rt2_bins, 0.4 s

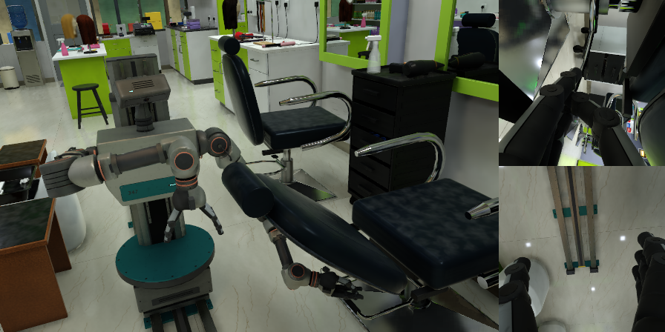R 557 62 655, 0 0 -100, 0 100 0, 126, tips 0 -75 145, 23 74 147, 0 74 147, -23 74 147. L 529 644 228, 47 85 -22, 11 20 98, 0, tips 0 -18 140, 23 -9 156, 0 -27 158, -23 -9 156. Base. Camera 1526 -62 1261, -88 28 -39, 32 94 -6

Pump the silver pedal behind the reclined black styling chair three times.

0 128 128 128 128 128 128 0 128 128 128 128 128 128 128 128 128 128 128 128 128 127 167 128 128 128 255 128 128 127 128 128 128 128 122 130 128 128 128 128 128 128
